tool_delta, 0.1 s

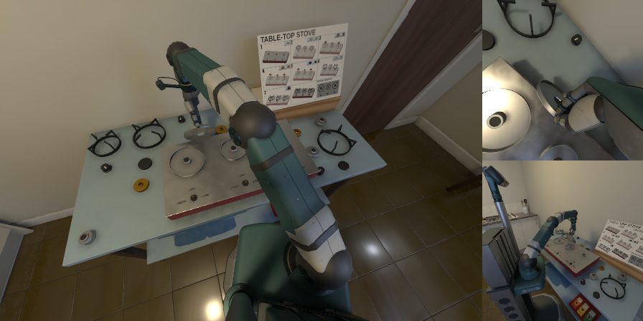R -171 495 488, 24 73 -64, -21 68 70, 0, tips 16 46 122, 21 56 125, 5 58 125. Base. Camera 658, 0 84 54, 100 0 0

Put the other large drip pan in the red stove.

R498481484497499497500t505528484i498478488m500488494 B500500500
